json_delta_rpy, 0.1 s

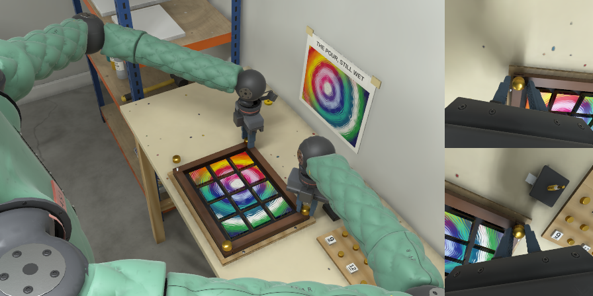R 729 -47 49, 0 0 -100, 57 -82 0, 24. L 748 260 50, 0 0 -100, -18 -98 0, 35. Base. Camera 144 -590 1029, 37 61 -70, 85 -52 -1

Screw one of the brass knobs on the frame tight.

{"right": {"rotation": {"roll": 0.0, "pitch": 0.0, "yaw": -11.9}, "grip": 0.00}, "left": {"position": {"x": -0.4, "y": 0.1, "z": 0.3}, "rotation": {"roll": 0.0, "pitch": 0.1, "yaw": 12.3}}}
